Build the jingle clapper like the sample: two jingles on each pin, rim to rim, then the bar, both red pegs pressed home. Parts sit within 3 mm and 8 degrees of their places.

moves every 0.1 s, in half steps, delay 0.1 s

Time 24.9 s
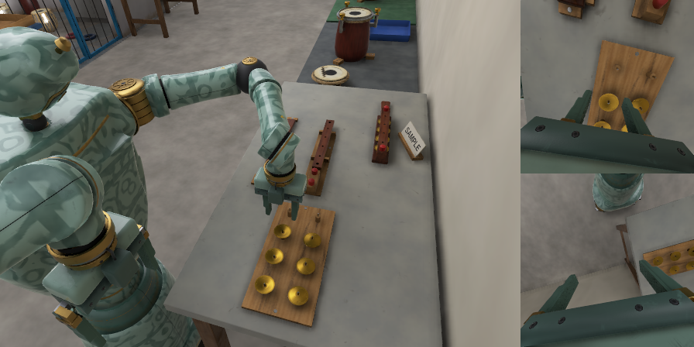C542 R444614311499600500538500593110e392569262 L503663386499600501595501468055e488604459

L500538477
L501526494
L500514500
L500508503
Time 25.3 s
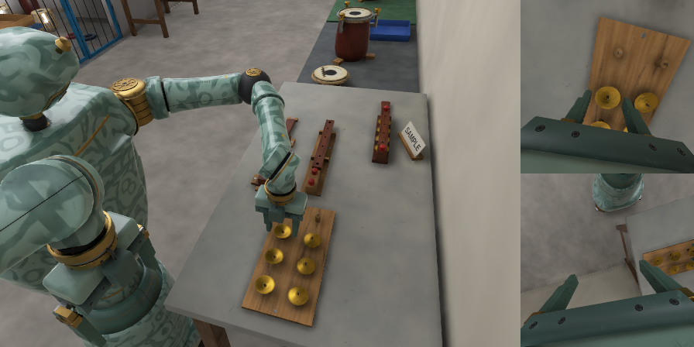C542 R444614311499600501538500593110e392569262 L503670382500600500595501468055e489608453

hold
hold
hold
L500498500500500500481
hold
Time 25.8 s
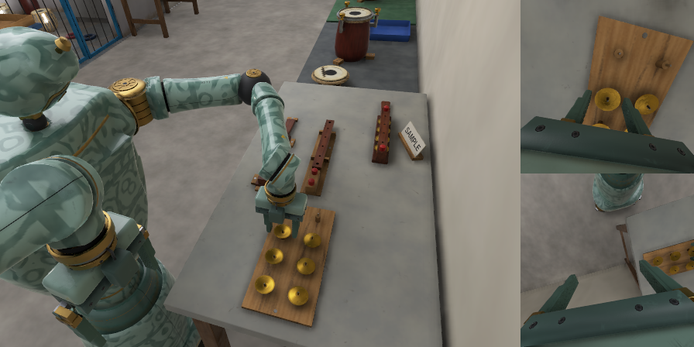C542 R444614311499600501538500593110e392569262 L503671382500600500595500469055e489609453

hold
hold
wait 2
L497474500499500498490
L498448507
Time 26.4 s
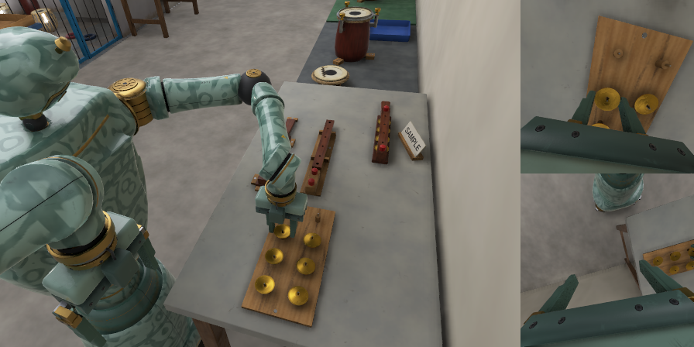C542 R444614311499600501538500593110e392569262 L503671382500600500595500469043e489609453

L499444534
L498458565
L497474589
L498486604
